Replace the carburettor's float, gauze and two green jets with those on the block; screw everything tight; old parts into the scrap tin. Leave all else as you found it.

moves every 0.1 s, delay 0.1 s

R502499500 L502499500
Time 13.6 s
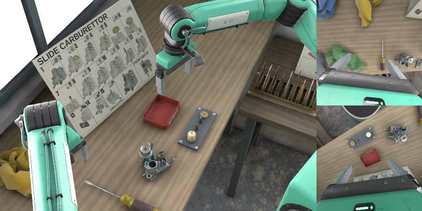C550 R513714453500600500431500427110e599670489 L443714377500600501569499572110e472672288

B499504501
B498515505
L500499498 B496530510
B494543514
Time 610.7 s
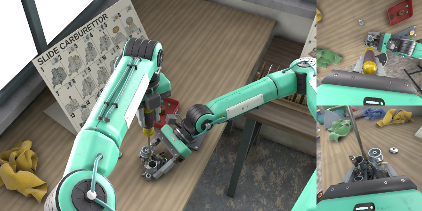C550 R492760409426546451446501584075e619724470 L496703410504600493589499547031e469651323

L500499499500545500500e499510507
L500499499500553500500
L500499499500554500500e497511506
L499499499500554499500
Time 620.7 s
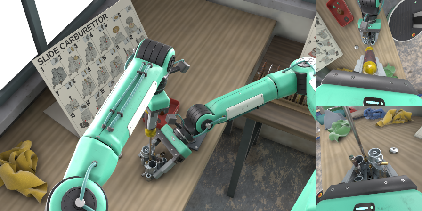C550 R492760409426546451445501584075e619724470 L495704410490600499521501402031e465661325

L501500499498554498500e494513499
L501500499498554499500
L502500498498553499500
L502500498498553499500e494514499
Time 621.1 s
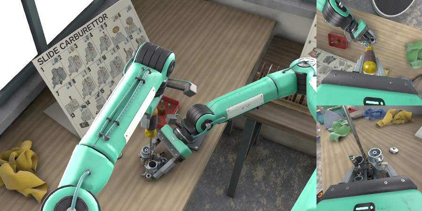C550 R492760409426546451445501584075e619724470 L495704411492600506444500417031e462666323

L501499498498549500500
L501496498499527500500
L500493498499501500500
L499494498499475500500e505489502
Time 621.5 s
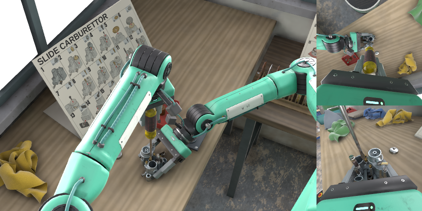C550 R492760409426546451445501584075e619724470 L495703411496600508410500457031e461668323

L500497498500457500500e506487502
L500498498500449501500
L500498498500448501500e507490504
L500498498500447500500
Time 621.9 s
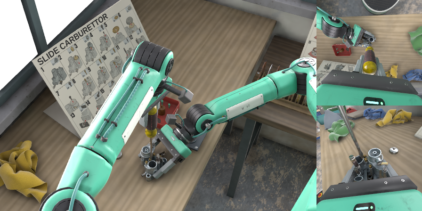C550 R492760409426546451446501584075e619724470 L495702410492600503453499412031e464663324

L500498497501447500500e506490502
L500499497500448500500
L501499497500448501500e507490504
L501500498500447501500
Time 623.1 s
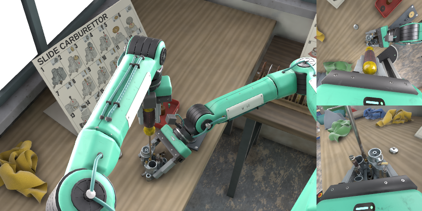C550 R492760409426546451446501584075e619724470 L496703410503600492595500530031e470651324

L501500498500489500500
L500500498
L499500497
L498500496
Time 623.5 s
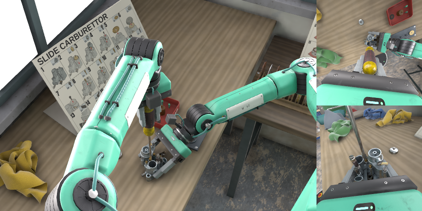C550 R492760409426546451446501584075e619724470 L496703410505600493588499547031e470650323

L498500496
L500501498
L502502499
hold
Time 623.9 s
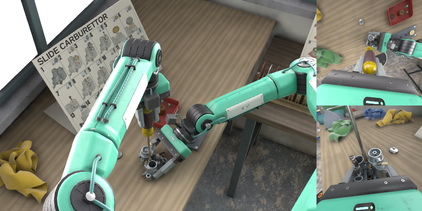C550 R492760409426546451446501584075e619724470 L495703409505600493588499547031e469650323

L501502499
hold
hold
L501500499
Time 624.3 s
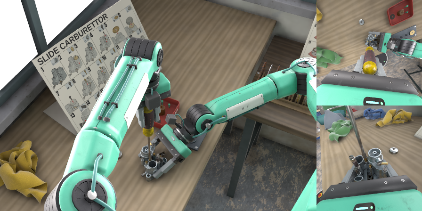C550 R492760409426546451446501584075e619724470 L495703409504600493588500547031e470650323

L500498499
hold
L501498498
L501499498
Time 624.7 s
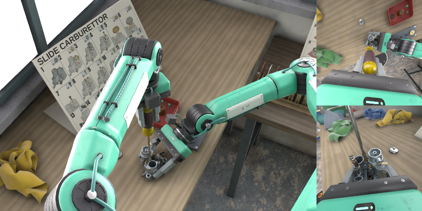C550 R492760409426546451446501584075e619724470 L496703409505600492589499547031e470650323

L501500498
L501500499
L502500500
L502500501
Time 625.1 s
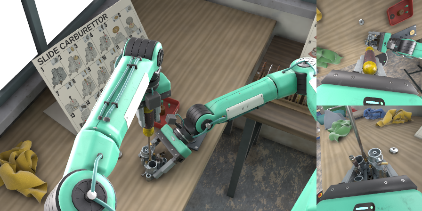C550 R492760409426546451446501584075e619724470 L496703410504600492589500547031e470650324

L502500501
L501501499
L500500498
L499500497
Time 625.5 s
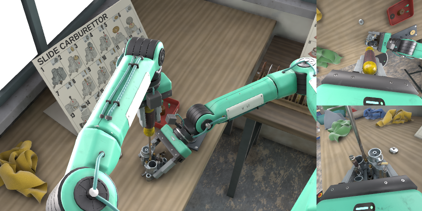C550 R492760409426546451446501584075e619724470 L496704410504600492589500546031e470651324

hold
hold
L501500499
L501500499500504500500
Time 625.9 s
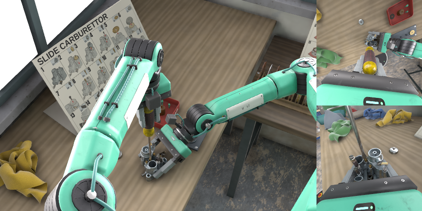C550 R492760409426546451446501584075e619724470 L496704410504600492589500547031e470651324

L500500498500522500500e499505504
L499499498500542500500
L499499498500552499500e497512505
L499499499500553499500
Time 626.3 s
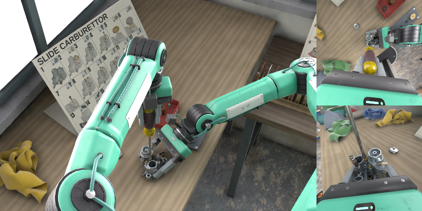C550 R492760409426546451446501584075e619724470 L495704410500600491600500496031e469653325

L499499499500554499500e496511503
L500499499500554499500
L500500499500554499500e494511500
L500500499500554498500
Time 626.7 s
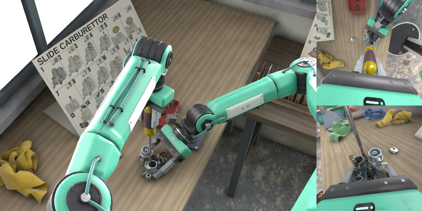C550 R492760409426546451445501584075e619724470 L495704410492600494566501425031e467657326

L500499499500553498500e493512499
L501499499499553498500
L502500500499553498500e494513500
L502500499499554498500
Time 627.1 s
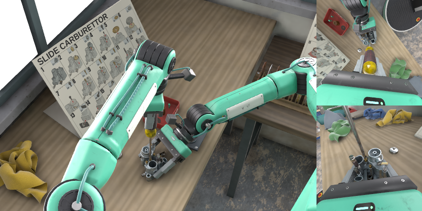C550 R492760409426546451445501584075e619724470 L495704410490599501492500400031e464662325

L501500499499554498500e493513498
L500500499498553499500
L501500499498554500500
L502499498499550500500e496511500
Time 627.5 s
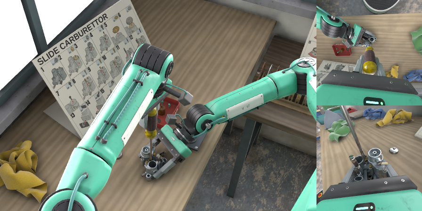C550 R492760409426546451445501584075e619724470 L495704411494600507422500437031e461667323

L501496498499527500500
L500493498499501500500
L499494498499475500500
L500497498500456500500
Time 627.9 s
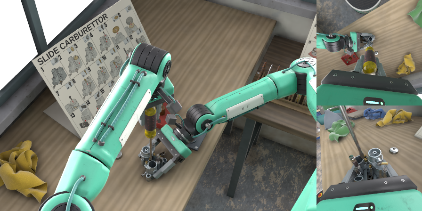C550 R492760409426546451446501584075e619724470 L495702411495600506417500444031e462667323

L500498498501448501500e506488502
L500498497500448501500
L500498497500448500500e507489504
L500499498500448500500
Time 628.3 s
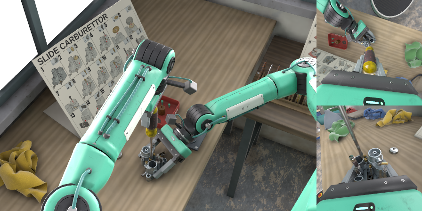C550 R492760409426546451446501584075e619724470 L495702410492600501481499402031e464662325

L500499498500448501500e508490505
L501499497500448501500
L501499497501447500500e506491502
L501499498501447500500
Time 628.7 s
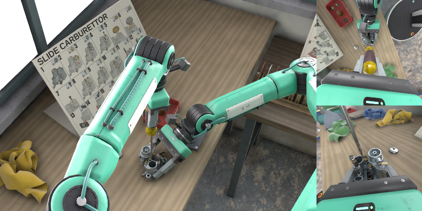C550 R492760409426546451446501584075e619724470 L495702410493600495556500417031e467657326

L501499498500448500500e506492503
L501500498500448500500
L501499498501447500500e503493499
L502500498501447500500
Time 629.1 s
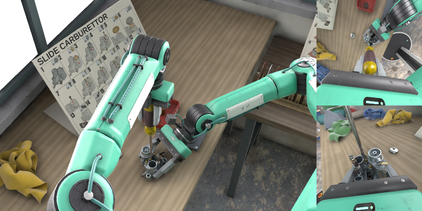C550 R492760409426546451446501584075e619724470 L496703410499600491598500482031e469654325

L502500498500448500500e503491497
L501500499500451500500
L500500499500469500500
hold
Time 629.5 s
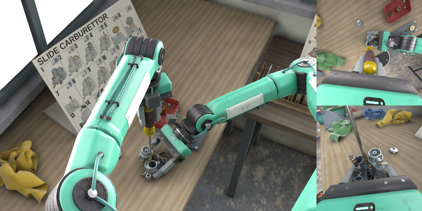C550 R492760409426546451446501584075e619724470 L496703410504600492589500545031e470651324

L500500498
L499500497
L499500496500500501500
L498500496
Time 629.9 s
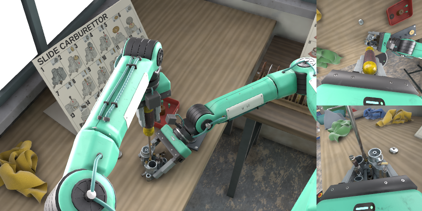C550 R492760409426546451445501584075e619724470 L496703409505600493589499546031e469651323

L500501498
L501501499
hold
hold
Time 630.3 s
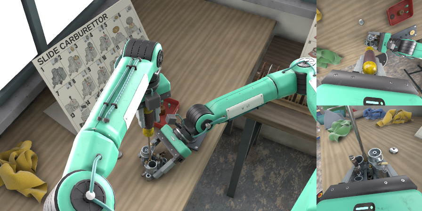C550 R492760409426546451446501584075e619724470 L496704409504600493589500546031e469651323

L500500498500500500500
hold
L500500498500504500500
L500500499500522500500e501505505
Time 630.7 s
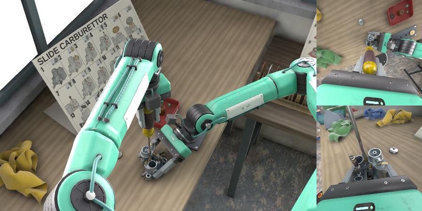C550 R492760409426546451446501584075e619724470 L496704409504600493590499544031e469651323

L500499499500542500500
L500499499500552500500e498511507
L499499499500554499500
L500499499500554499500e496511504
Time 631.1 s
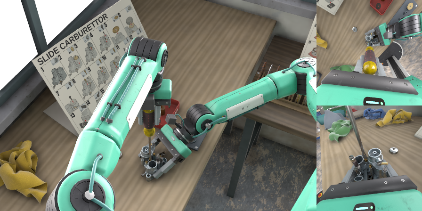C550 R492760409426546451446501584075e619724470 L495704410498600492597500476031e468655325

L500499499500554499500
L500499499500554499500e495511501
L500499499499553498500
L501499499499553498500e494512500
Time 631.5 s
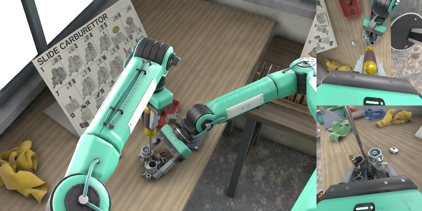C550 R492760409426546451445501584075e619724470 L495704410491600496549501413031e466659325

L501500499499554498500
L502500499499554498500e493512498
L502499499499553498500
L502499498498553499500
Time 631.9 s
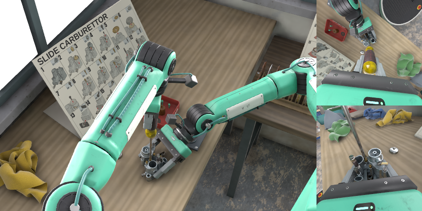C550 R492760409426546451445501584075e619724470 L495704411491600504472501404031e463663324

L501500498498554499500e494513499
L501500498498554500500
L501499498498549500500
L500496498499527500500
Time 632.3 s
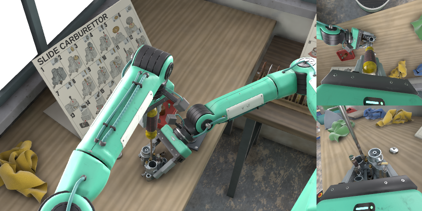C550 R492760409426546451445501584075e619724470 L495704411495600508412500452031e461669323

L499493498499501500500
L500494498499475500500e505489502
L500497498500457501500e507486503
L500498498500449501500
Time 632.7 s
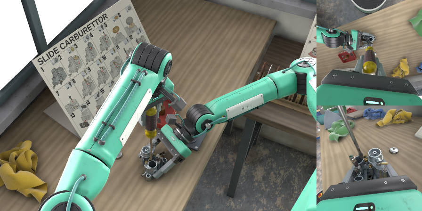C550 R492760409426546451446501584075e619724470 L495702410493600506429499429031e462665323

L500498498500447500500e507490504
L500499498500447500500
L500498497500448501500e507490503
L500499497500448501500
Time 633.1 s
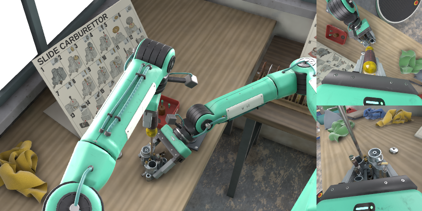C550 R492760409426546451446501584075e619724470 L495702410491600499501499400031e465661325

L501498497501448500500e506490503
L501500498501448500500
L501499498500448500500e506492502
L501500498500447500500
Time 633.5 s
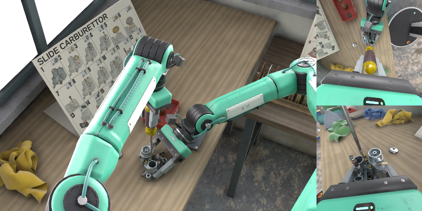C550 R492760409426546451446501584075e619724470 L495702410494600493571499430031e468657326

L501499498500447501500e505492500
L501499498501448500500
L502500498501448500500e503492498
L501500498500447500500
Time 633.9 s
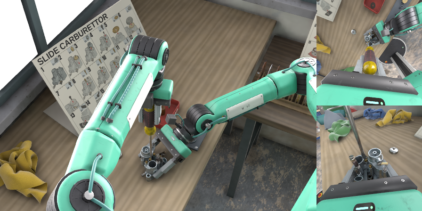C550 R492760409426546451446501584075e619724470 L496703410501600491600500501031e469653325

L501499499500451500500e503491497
L501500499501469500500
L500500498
hold
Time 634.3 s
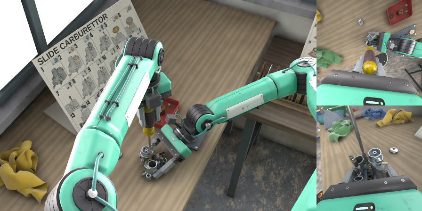C550 R492760409426546451446501584075e619724470 L496703410504600493589499547031e470650323

L499500497500500500500
L499500496
L498500496
L500501498
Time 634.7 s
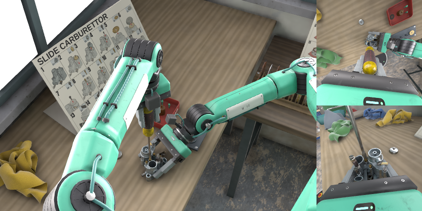C550 R492760409426546451446501584075e619724470 L495704409505600494588499547031e469650322

L501501499
hold
L501500499
hold
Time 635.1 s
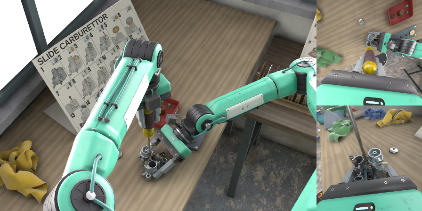C550 R492760409426546451446501584075e619724470 L496704409504600493588499547031e469650323

hold
L500500499500522500500
L500499499500545500500e499511508
L499499499500554500500
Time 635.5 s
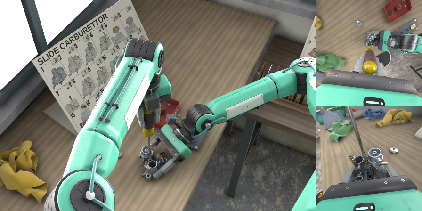C550 R492760409426546451446501584075e619724470 L495704409501600492599500516031e469652324

L500499499500554499500e497512505
L500499499500553499500
L500499499500553499500e495511503
L500499499500554498500
